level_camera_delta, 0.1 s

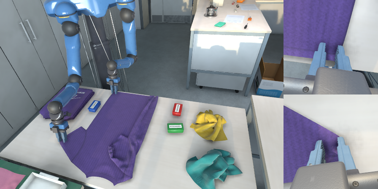R -565 895 716, -5 96 -27, -98 0 19, 26. L -291 896 1164, -6 98 -18, -95 0 32, 20. Base. Camera 1713, -5 63 78, 100 8 0

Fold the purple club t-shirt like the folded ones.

R503505499500500500490 L502503499501500500494 B500500500
